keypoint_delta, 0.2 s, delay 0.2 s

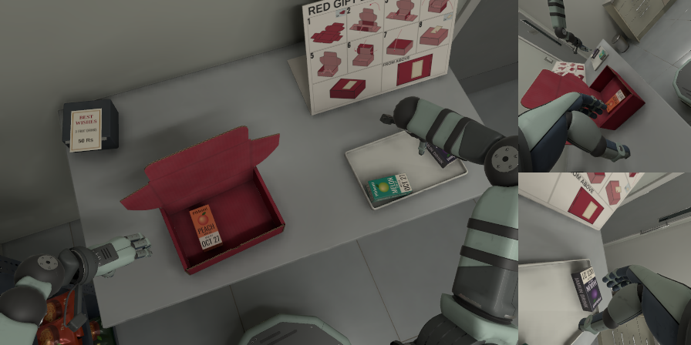R 439 938 444, 21 95 -21, 70 1 72, 69, tips 13 -2 104, 17 80 105, 3 80 105, -10 81 102. L -245 856 132, -2 100 5, -84 1 -54, 69, tips 12 1 104, 18 -80 105, 4 -80 105, -11 -81 102. Base. Camera 1038, 2 93 36, 100 -2 0

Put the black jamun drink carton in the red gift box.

R556503528477500508498500468t500500500i500500500m500500500r500500500 L500500501496500497504500501t500500500i500500500m500500500r500500500 B500500500
